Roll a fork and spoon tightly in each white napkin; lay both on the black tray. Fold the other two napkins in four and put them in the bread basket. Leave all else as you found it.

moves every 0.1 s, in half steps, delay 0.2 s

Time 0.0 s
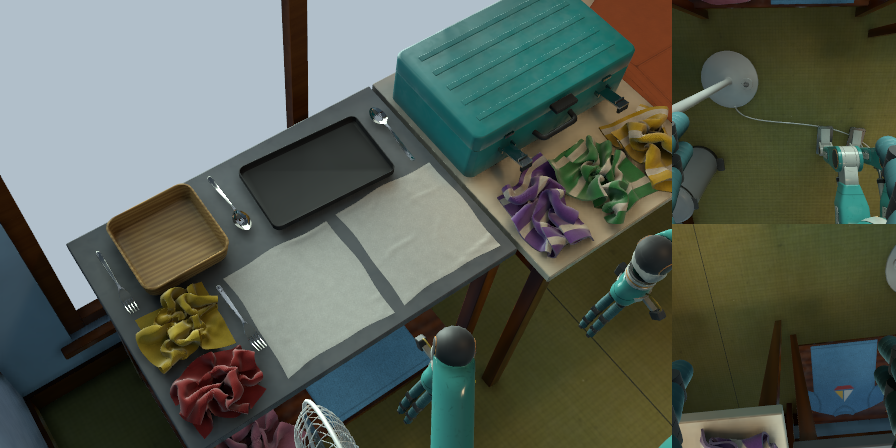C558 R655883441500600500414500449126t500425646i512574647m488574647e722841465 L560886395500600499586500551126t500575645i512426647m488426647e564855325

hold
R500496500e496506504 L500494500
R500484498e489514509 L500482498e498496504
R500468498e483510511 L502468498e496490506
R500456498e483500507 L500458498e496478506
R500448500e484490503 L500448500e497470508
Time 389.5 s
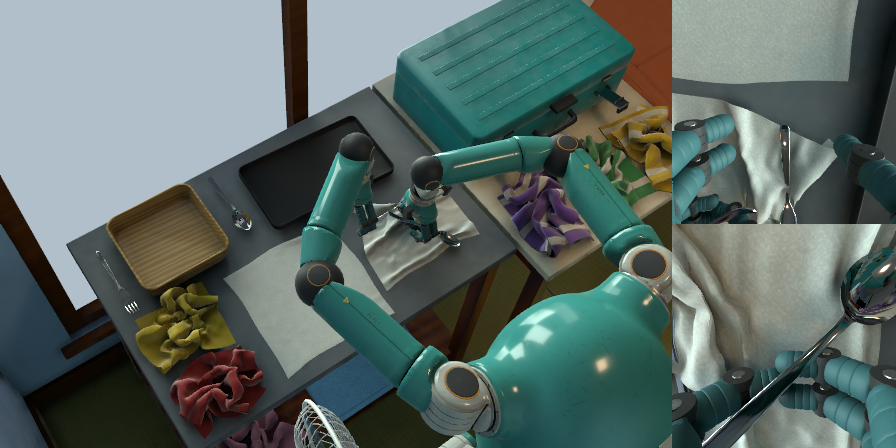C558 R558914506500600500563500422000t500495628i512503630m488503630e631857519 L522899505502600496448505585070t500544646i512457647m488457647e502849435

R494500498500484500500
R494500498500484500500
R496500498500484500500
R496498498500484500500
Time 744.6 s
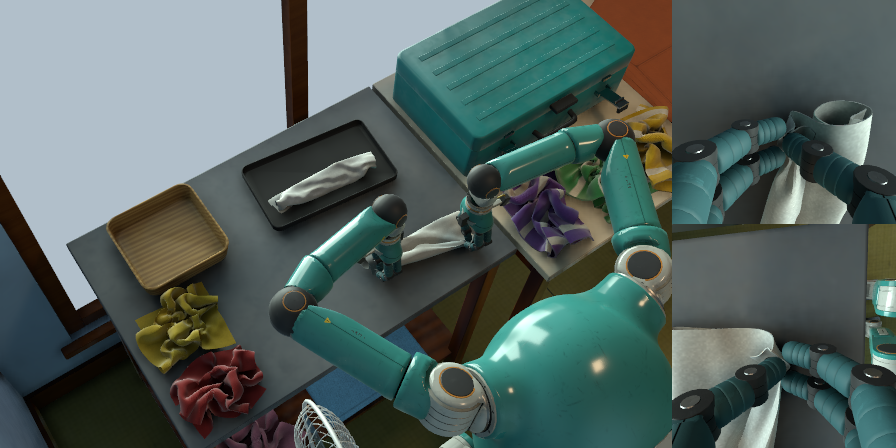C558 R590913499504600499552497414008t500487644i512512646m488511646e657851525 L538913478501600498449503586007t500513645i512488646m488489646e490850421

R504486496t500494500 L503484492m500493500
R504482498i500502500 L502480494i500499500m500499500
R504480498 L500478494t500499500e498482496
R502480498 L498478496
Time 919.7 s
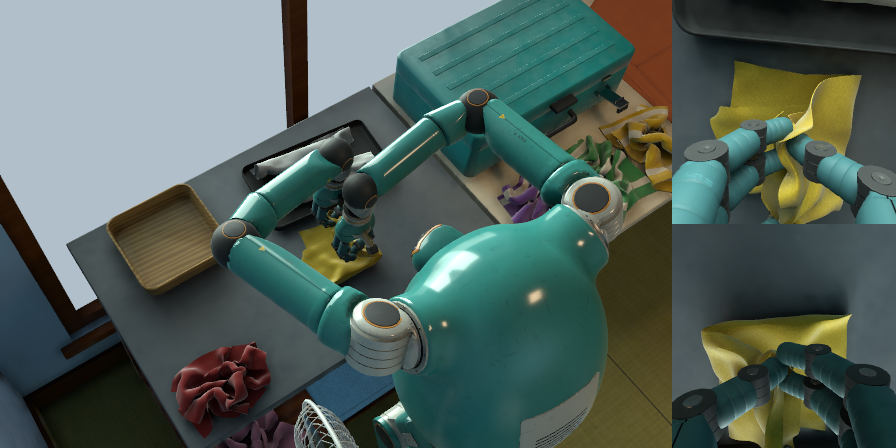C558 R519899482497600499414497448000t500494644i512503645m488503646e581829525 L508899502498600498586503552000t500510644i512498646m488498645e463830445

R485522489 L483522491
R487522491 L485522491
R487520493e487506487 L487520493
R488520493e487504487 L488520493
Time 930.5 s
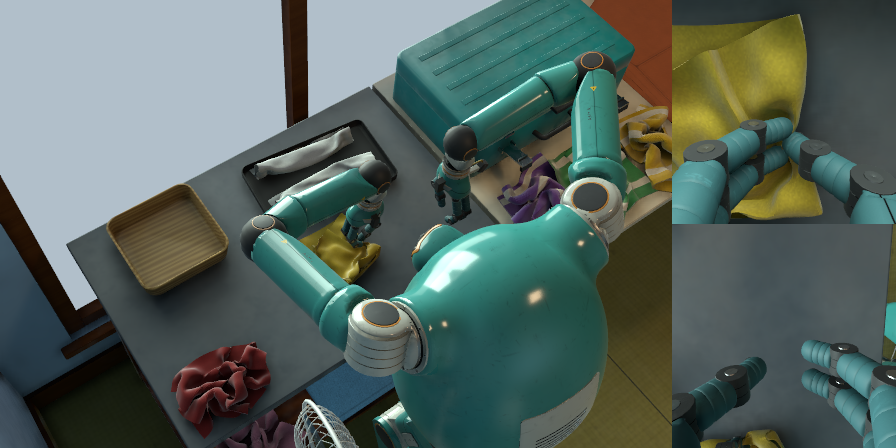C558 R574893508502600497552497414024t500479645i512521647m488520647e638815539 L525916499491599495585510551000t500508645i512498646m488496647e475841454

hold
hold
L500504500
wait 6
L498488498
L494476496
L490462495502498500500
L489456491502498498500
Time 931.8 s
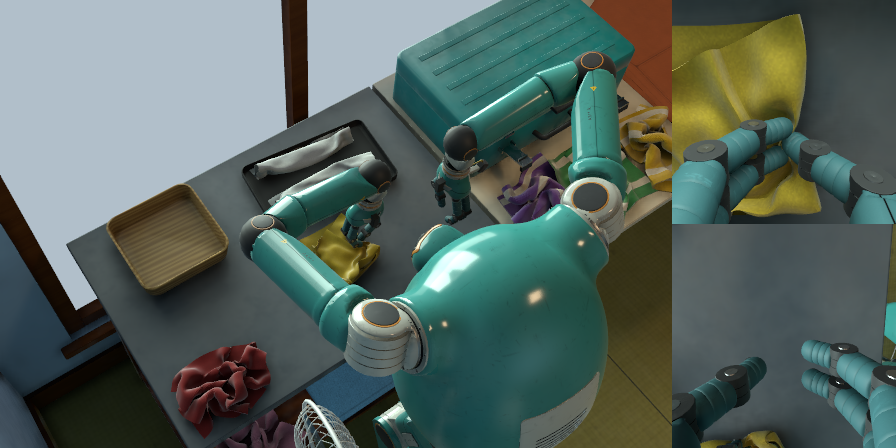C558 R574893508502600497552496414024t500479645i512521647m488520647e638815539 L525914499491599494585510551000t500507645i512498646m488496647e475840454

L485454489
L481456488500500496500
L479456488502500494500
L477458486
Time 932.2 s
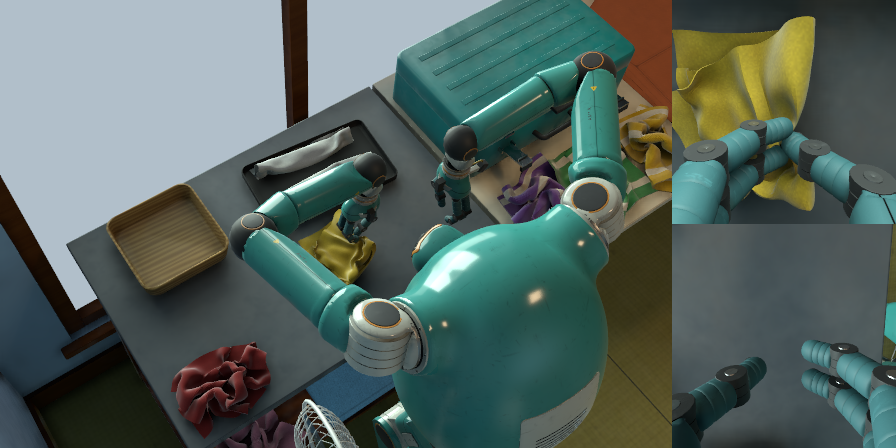C558 R574893508502600497552497414024t500479645i512521647m488520647e638815539 L522905497492600496585509552000t500507645i512498646m488496647e471835452

L479466486502500498500
L483476489500500498500
hold
hold
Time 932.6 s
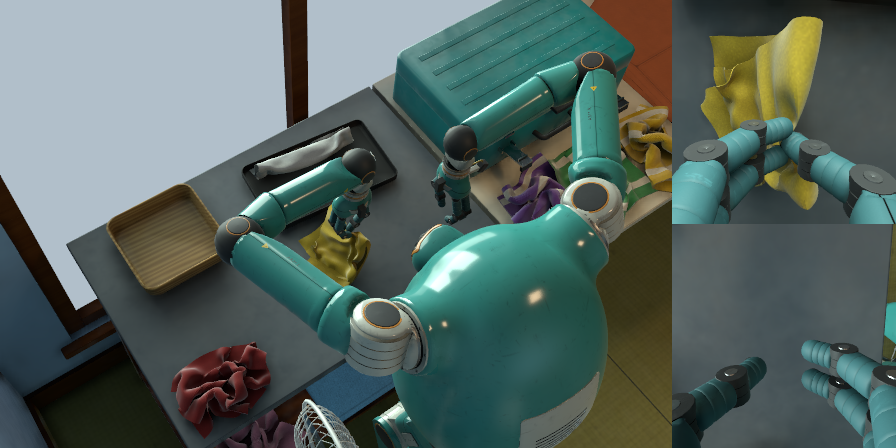C558 R574893508502600497552497414024t500479645i512521647m488520647e638815539 L517897494495600498585505552000t500507645i512498646m488496647e465830447

L500500500
hold
hold
L494486498500500498500
L487470493502498498500
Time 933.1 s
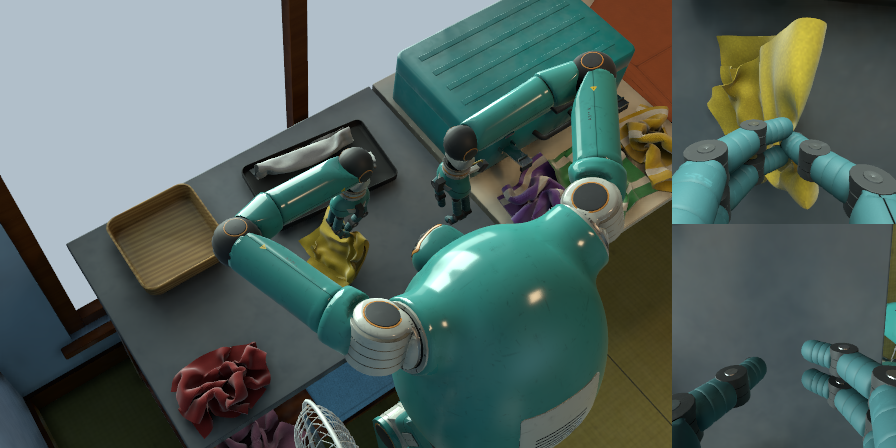C558 R574893508502600497552497414024t500479645i512521647m488520647e638815539 L517896494495600497585505552000t500507645i512498646m488496647e464829446

L481454488502498496500
L475450486502496496500
L471450486502496496500
L467456483502496496500
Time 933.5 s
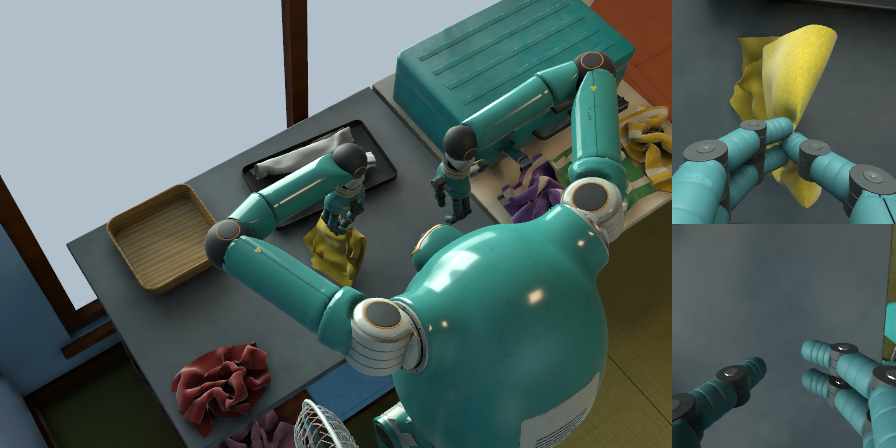C558 R574893508502600497552497414024t500479645i512521647m488520647e638815539 L513889492497600499585503553000t500507645i512498646m488496647e461826443

L463462481502490496500
L460466479502480496500
L454468478502474496500
L452470476502472496500
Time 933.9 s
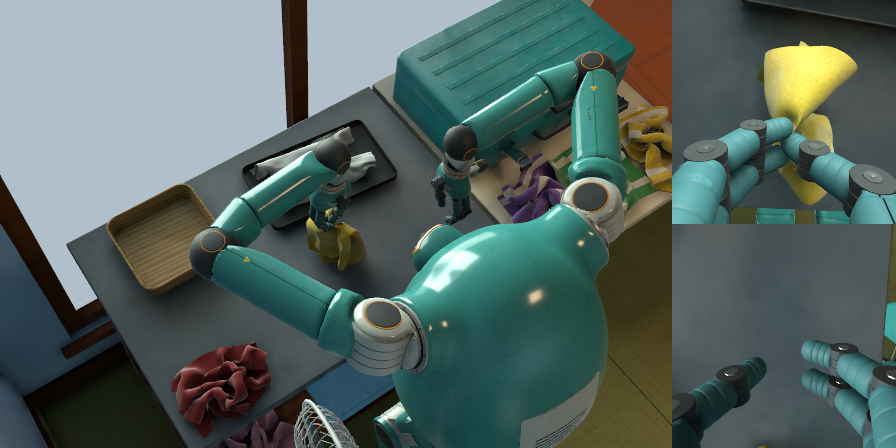C558 R574893508502600497552497414024t500479645i512521647m488520647e638815539 L506880489500600501581499558000t500507645i512498646m488497647e456821435

L448474476502470496500
L446478476502470496500
L448484476502470498500
L452488478502470498500
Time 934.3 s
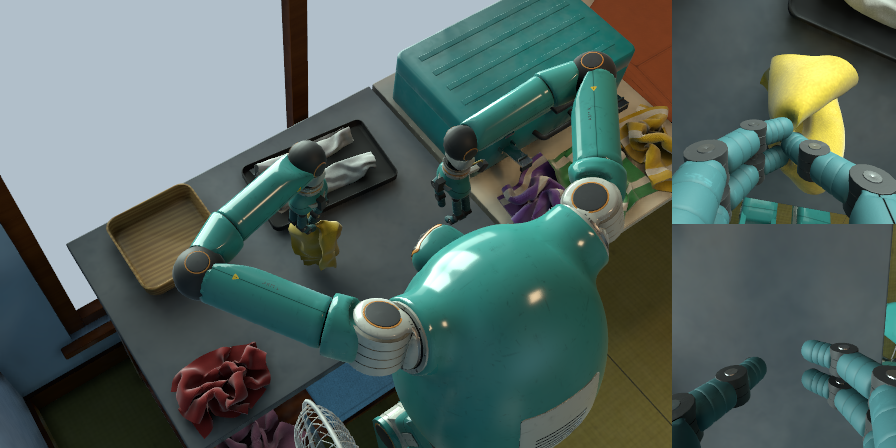C558 R574893508502600497552497414024t500479645i512521647m488520647e638815539 L495873484502600503567496574000t500507645i512498646m488497647e450817423

L453492480502470498500
L455496480502470500500
L457498481502470500500
L459496483502470500500
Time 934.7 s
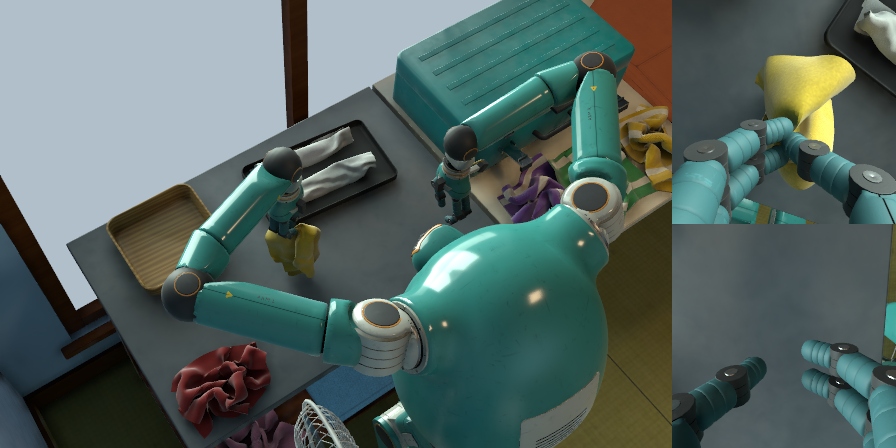C558 R574893508502600497552497414024t500479645i512521647m488520647e638815539 L485871479503600506549494587000t500507645i512498646m488497647e447814412

L459496483502470500500
L459498483502470500500
L461498483502470498500
L461498483502470498500
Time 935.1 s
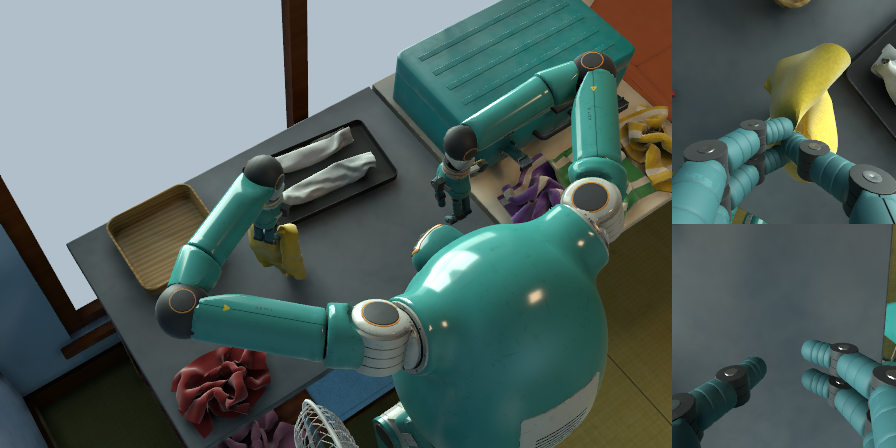C558 R574893508502600497552497414024t500479645i512521647m488520647e638815539 L476870475501600508528492596000t500507645i512498646m488497647e446813403

L461498483502470500500
L461498483502470500500e502484470
L461498485502470500500
L459498485502470500500
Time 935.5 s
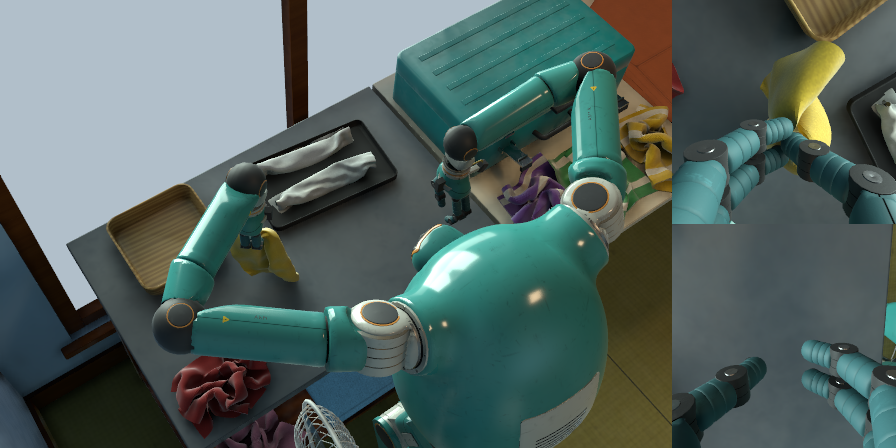C558 R574893508502600497552497414024t500479645i512521647m488520647e638815539 L467870472500600509506491599000t500507645i512498646m488497647e446811396

R500502500 L459500483502470500500
L457500483502470500500
L459500483502470500500
L457500483502470500500
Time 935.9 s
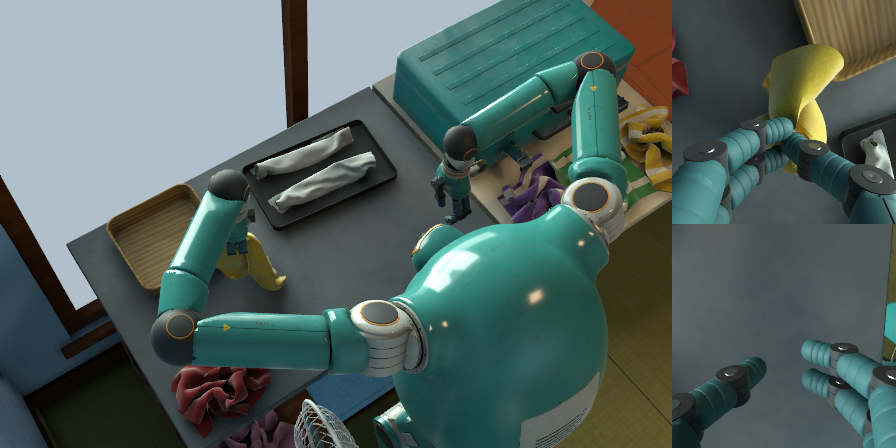C558 R574893508502600497552497414024t500479645i512521647m488520647e638815539 L459870468498599510483489598000t500507645i512498646m488497647e446809389

L457500485502470502500
L457502485502470502500
L455504482504470500500
L455502484504470500500
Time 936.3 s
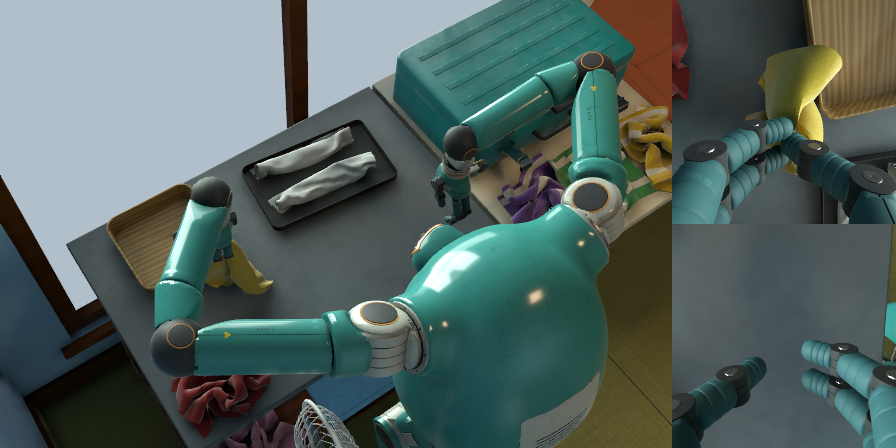C558 R574893508502600497552497414024t500479645i512521647m488520647e638815539 L450870465495599511462488592000t500506645i512498646m488497647e447807384

L465502487502476502500
L475502490500482502500
hold
L496500500
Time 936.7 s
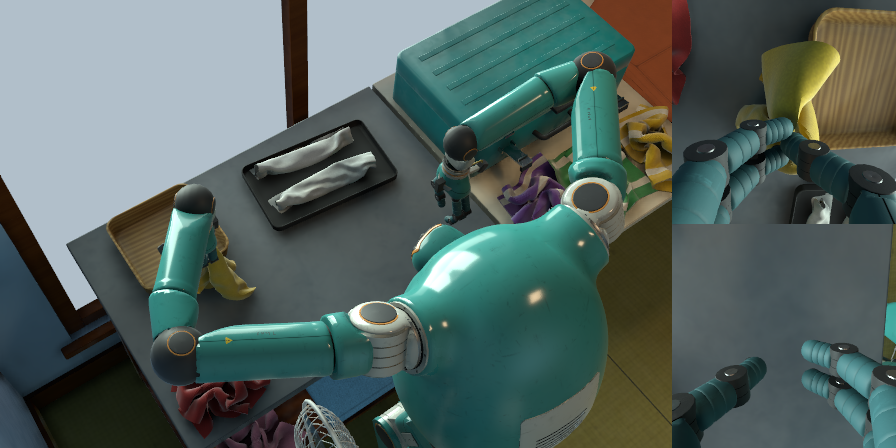C558 R574893508502600497552497414024t500479645i512521647m488520647e638815539 L441871462492599512445486582000t500506645i512498646m488497647e448806381

hold
hold
hold
hold
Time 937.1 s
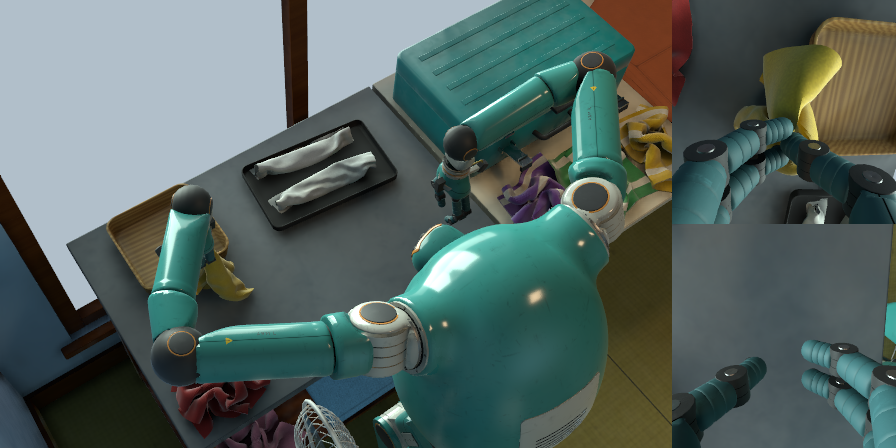C558 R574893508502600497552497414024t500479645i512521647m488520647e638815539 L440871461492599511443486581000t500506645i512498646m488497647e448806380

hold
hold
hold
hold
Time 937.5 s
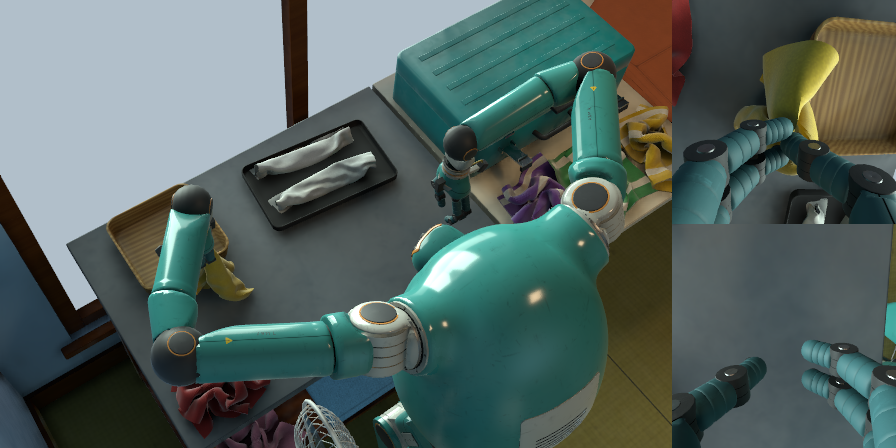C558 R574893508502600497552497414024t500479645i512521647m488520647e638815539 L440871462492599511443486581000t500506645i512498646m488497647e448806380

hold
hold
hold
R502498500 L516492503500500498500
R504496500 L533482509
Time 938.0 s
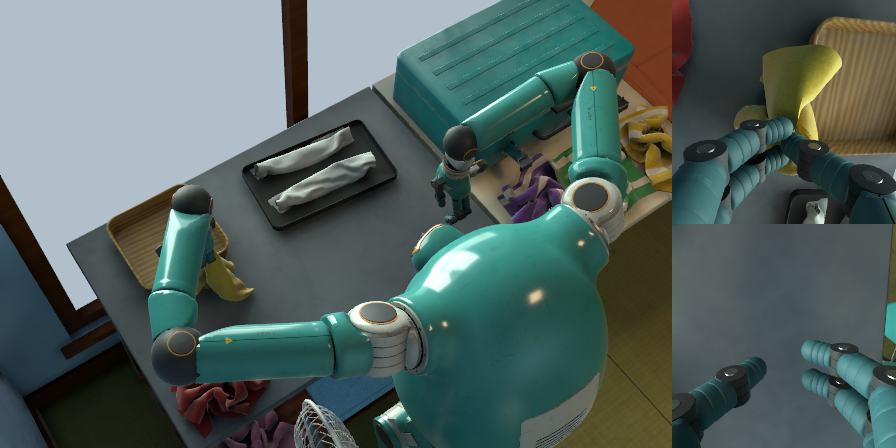C558 R574893508502600497552497414024t500479645i512521647m488520647e638815539 L440871462492599511443486581000t500506645i512498646m488497647e448806380

R508496503 L551476514498502498500
R510496503 L561476517496504498500
R510496503500498500500 L565480519496504498500
R510496503 L567486521498504498500
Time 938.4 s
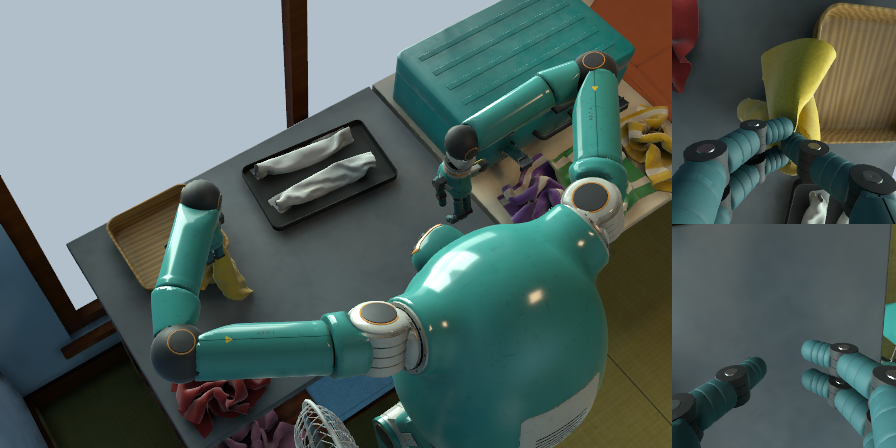C558 R575893508502600497552497414024t500479645i512521647m488520647e639814539 L446868463493599511443487581000t500506645i512498646m488497647e448806382

R510496503 L564494523498502498500e497500540
R510496503 L564500525496502496500
R512496505 L568504529496504496500
R514498505 L568508529496504498500
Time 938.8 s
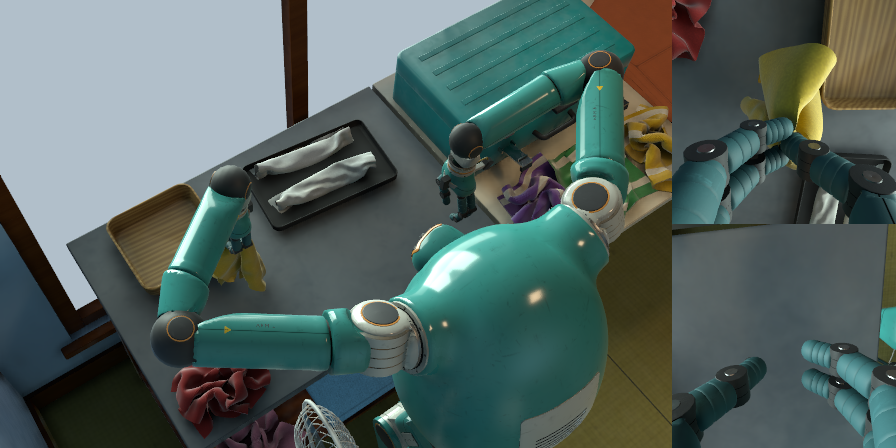C558 R577892509502600497552497415024t500479645i512521647m488520647e641813538 L460864467494599509445489583000t500506645i512498646m488497647e447807389

R514498505 L566508529496502498500
R514496505 L564508529496502498500
R512496505 L562510531498502498500
R510498503 L562510533498502498500
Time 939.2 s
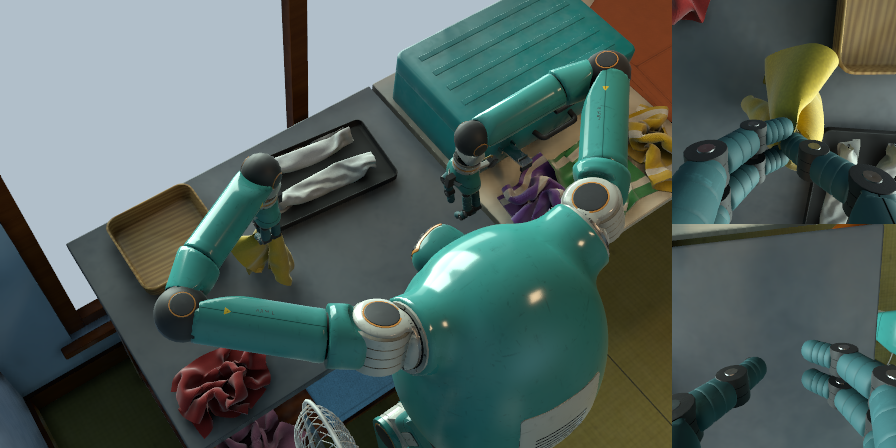C558 R580891510502600497552497415024t500479645i512521647m488520647e645812537 L475866474496600506447493585000t500506645i512498646m488497647e446809401

R510498503 L558516531496502498500
R512498505 L556522530496500496500
R510496505 L556530530496500496500e515516559
R510496505 L556534530496500498500
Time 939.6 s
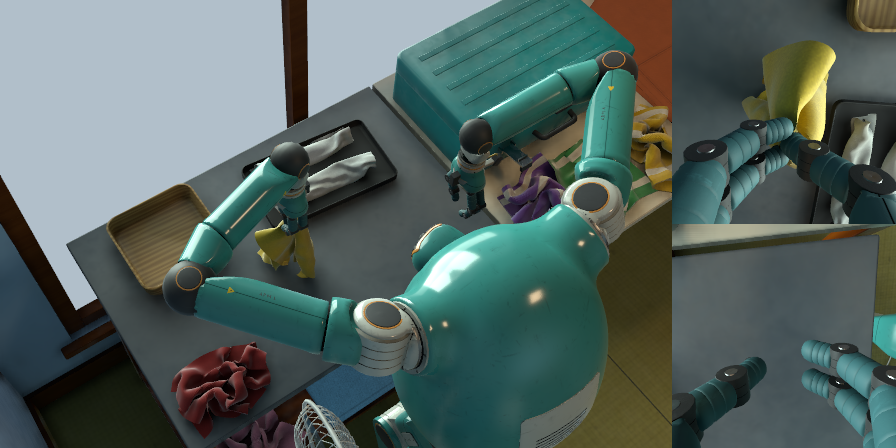C558 R582891510502600497552497415024t500479645i512521647m488520647e648811537 L488868480498600504448496586000t500506645i512498646m488497647e448813415

R510498505 L554538530496500498500
R510496503502500502500 L552540530
R508498503 L552544530498500498500
R508498503 L552544530496500498500
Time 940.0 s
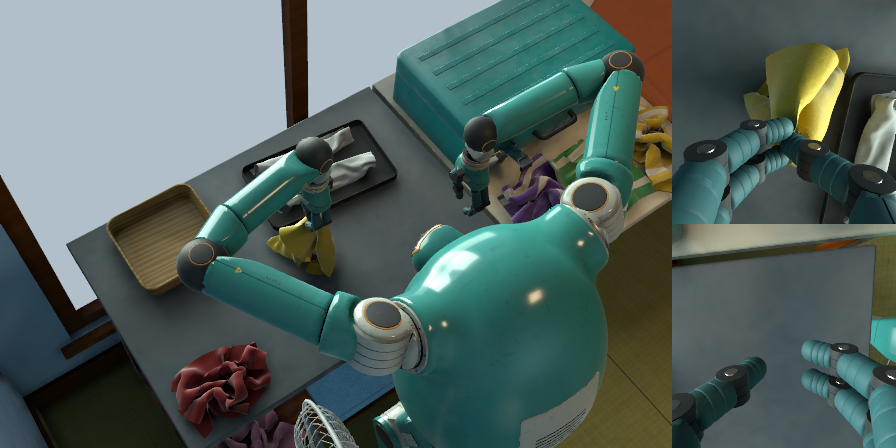C558 R584890511502600497552497415024t500479645i512521647m488520647e650811536 L500875486500600501448499586000t500506645i512498646m488497647e452817428

R508500503 L552542530496500498500
R506500502 L552540532
R506500502 L550538532
R506500500 L550538530
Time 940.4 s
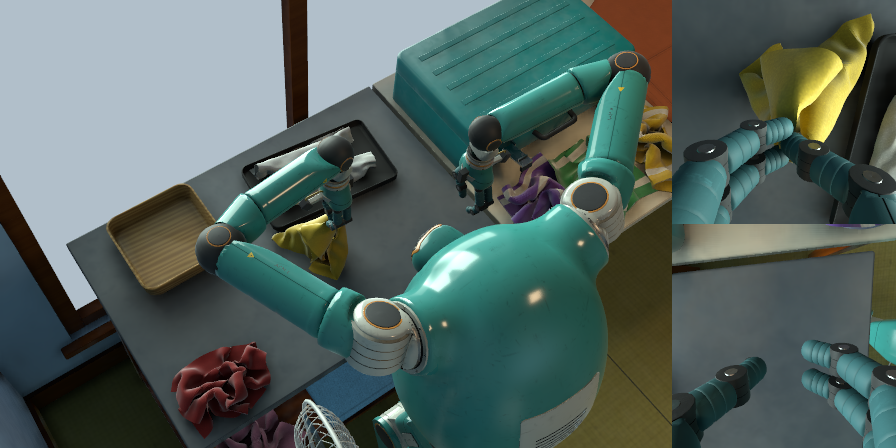C558 R586890512501600498552498415024t500479645i512521647m488520647e653810535 L511884493501600498448502586000t500506645i512498646m488497647e459824440

R506500500 L550540530
R506500500 L550540530
R506500500 L552540532
R506500500 L552540532
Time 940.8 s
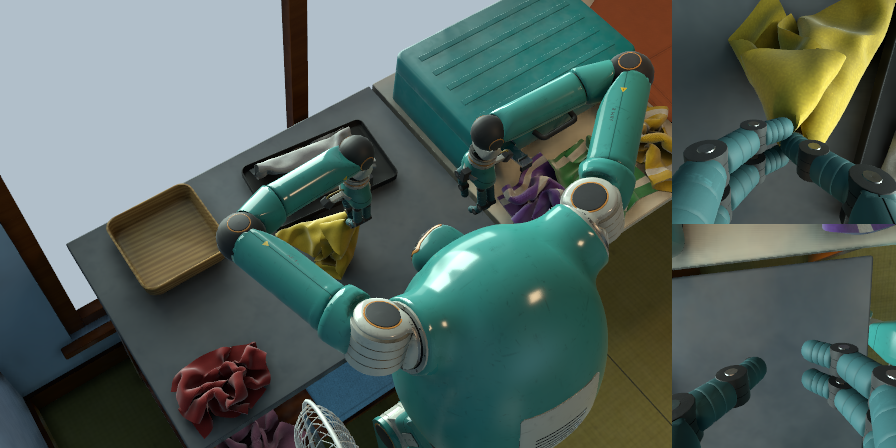C558 R587889512501600498552498415024t500479645i512521647m488520647e654810534 L522893500502600498448503585000t500506645i512498646m488497647e467829449

L550540530
R504500500 L546540528
L538534523
R502500500 L529522518
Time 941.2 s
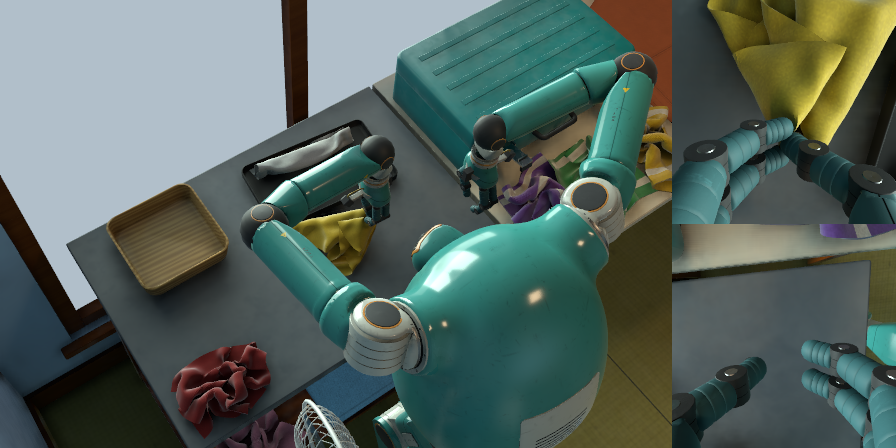C558 R588889512501600498552498415024t500479645i512521647m488520647e656809534 L533902506502600498448503586000t500506645i512498646m488497647e477835457

L515512509
hold
hold
hold
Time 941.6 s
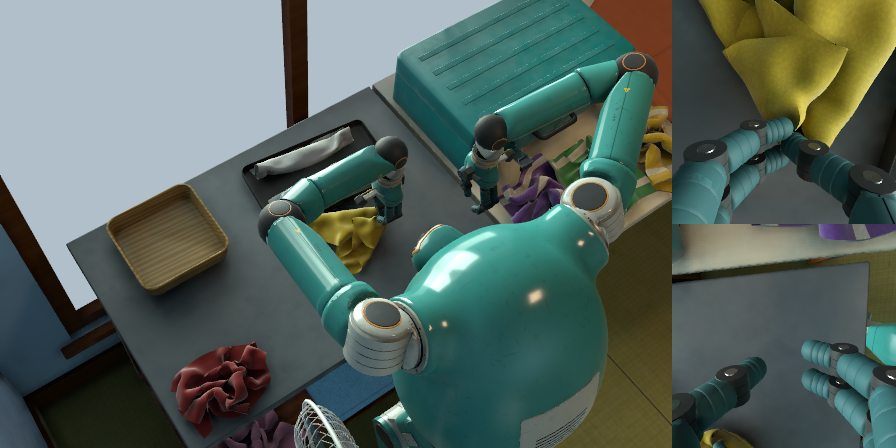C558 R589889512501600498552498415024t500479645i512521647m488520647e656809534 L539907510502600498448503586000t500506645i512498646m488497647e483838461

L506508500t500478487i500516491m500518490
L512516503498500500500t500492494i500503496m500505495
L512516503t500508500i500489500m500490499
L510510503t500514501i500484501m500484500
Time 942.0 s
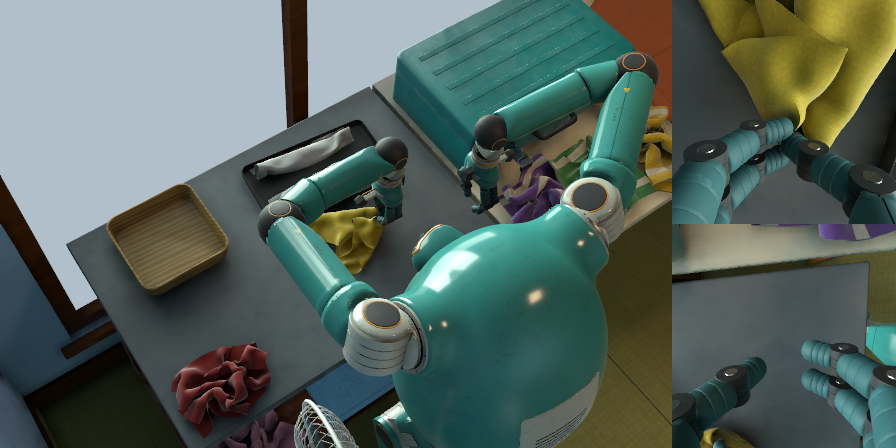C558 R589889512501600498552498415024t500479645i512521647m488520647e656809534 L540907510502600498448502585000t500506645i512498646m488497647e484839461

R500500500 L506504502t500516502i500482502m500483501
L504500502t500510501i500489501m500489501
L502496502t500503500i500496500m500496500
L502490500
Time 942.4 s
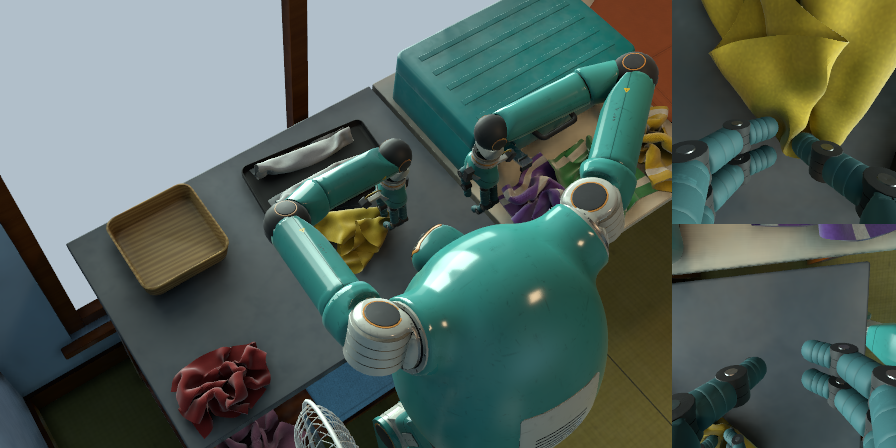C558 R589889512501600498552498415024t500479645i512521647m488520647e656809534 L542910511502600497448503585015t500517645i512485647m488485647e486840462

L500480500
L496470498
L492454495
L490444495
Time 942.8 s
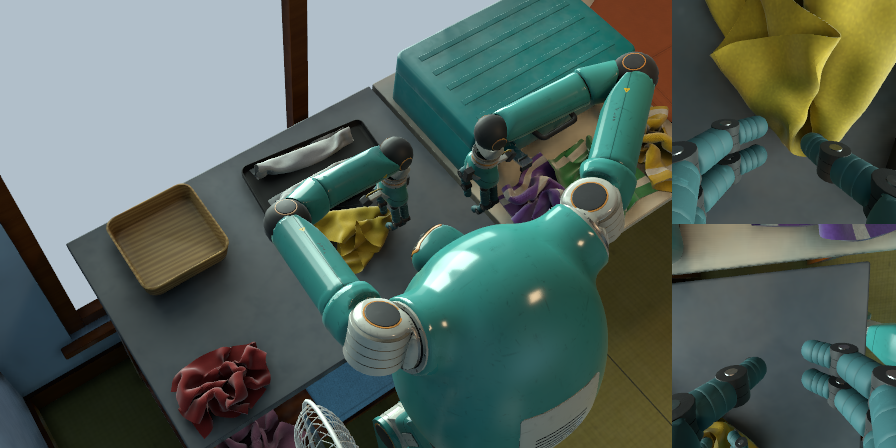C558 R589889512501600498552498415024t500479645i512521647m488520647e656809534 L542908511502600497448503585023t500521645i512480647m488480647e486839463

L494462498
L498486498
hold
hold
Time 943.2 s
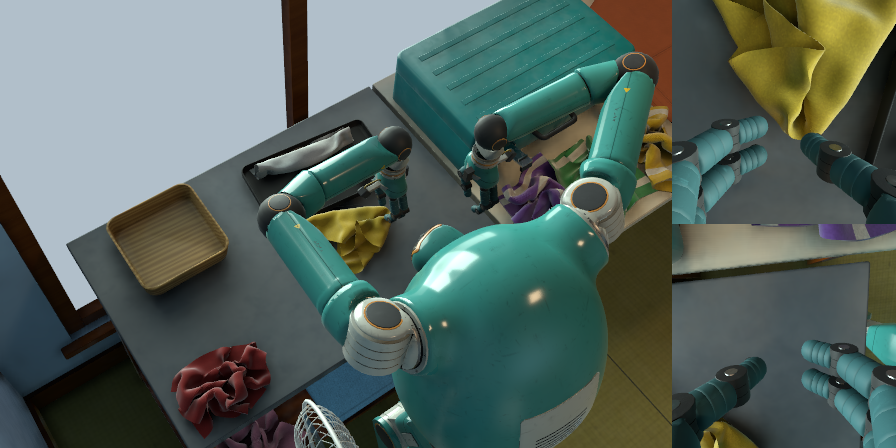C558 R589889512501600498552498415024t500479645i512521647m488520647e656809534 L541898510502600498448503586023t500520645i512480647m488480647e483834462

L479488488
L456476475
L433466461
L419464454
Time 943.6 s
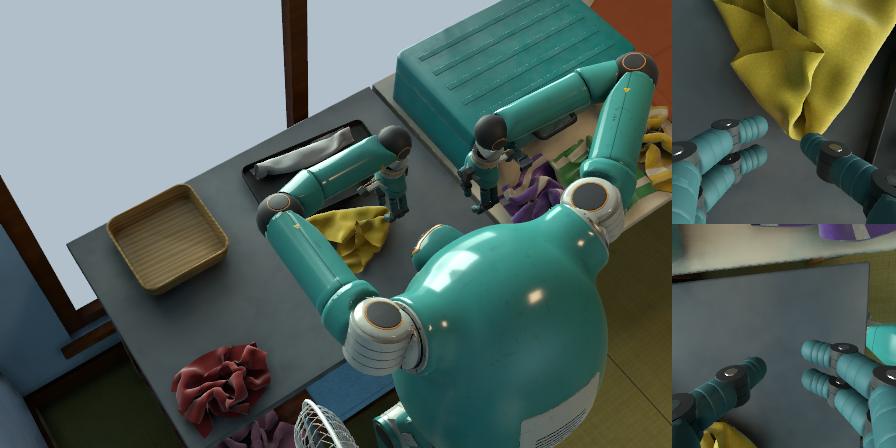C558 R589890512501600498552498415024t500479645i512521647m488520647e656809534 L539897509502600497448503586023t500520645i512480647m488480647e482833461

L412472449
L410484449
L408496449
L408500449
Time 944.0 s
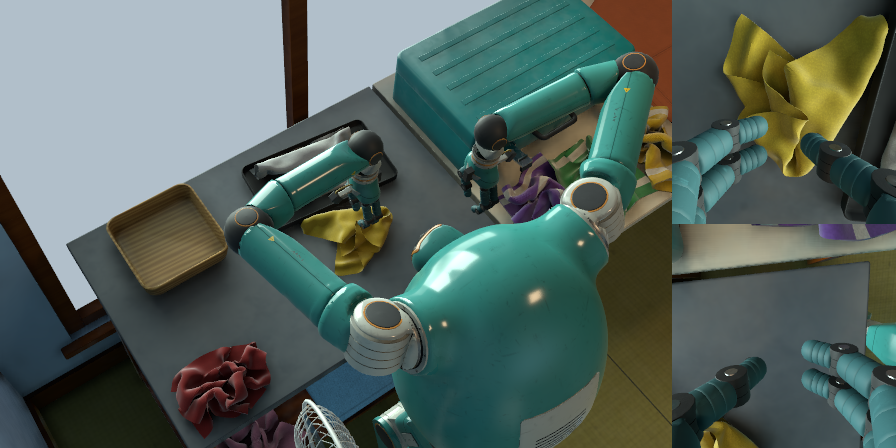C558 R589889512501600498552498415024t500479645i512521647m488520647e656809534 L523890500502600498448503585023t500520645i512480647m488480647e467829450

L408500449
L410498451e458478419
L425500458
L446500470
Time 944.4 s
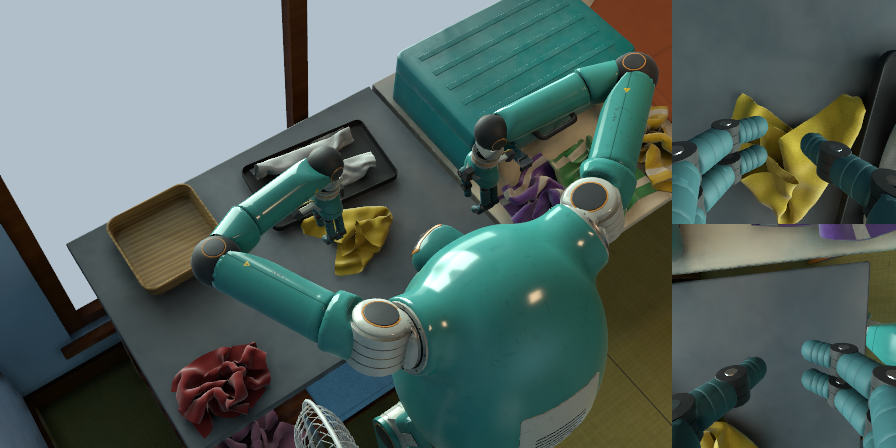C558 R589889512501600498552498415024t500479645i512521647m488520647e656809534 L503890489502600498448503585023t500520645i512480647m488480647e455826432

L471502484
L490500495
hold
hold
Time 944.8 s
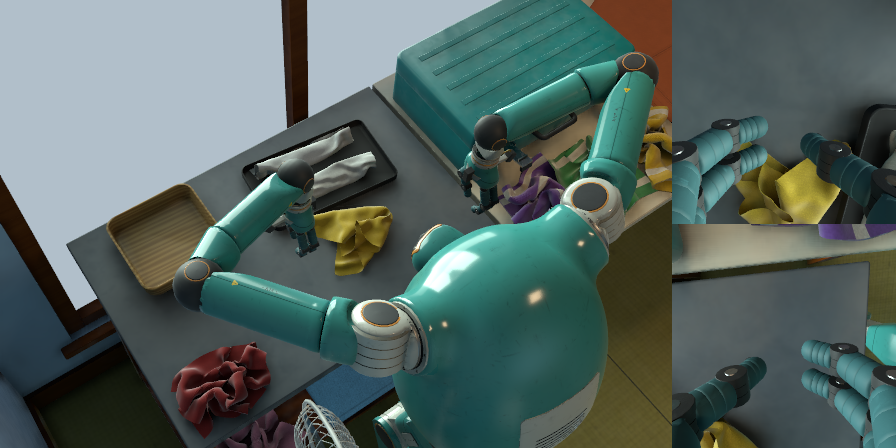C558 R589890512501600498552498415024t500479645i512521647m488520647e656809534 L491890482502600498448503585023t500520645i512480647m488480647e450823420

R486500495500510500500 L498500504500508500500
R471500488500520500500t500504499i500497499m500497499 L495500508500516500500
R457500481498530498500t500500501i500499500m500499500 L493502512500524500500
R450500476498536498500t500504499i500496499m500497499 L491502513500530502500
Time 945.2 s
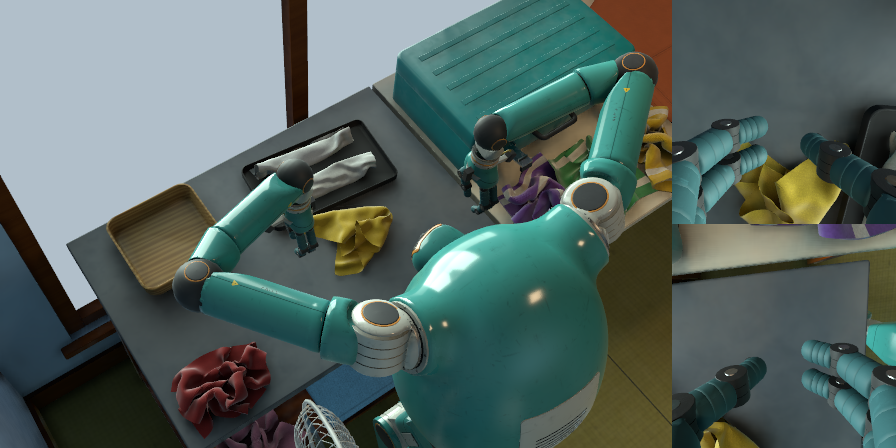C558 R588889512501600498550498413024t500479645i512521647m488520647e655810534 L490890482502600498450503587023t500520645i512480647m488480647e450823421

R446498476500538500500t500499501i500500501m500500501 L491502515500532502500
R444498476500538500500 L493502515500534500500
R446500476500538500500e433506511 L493502513500534500500
R444500476500538500500 L491502513500532500500
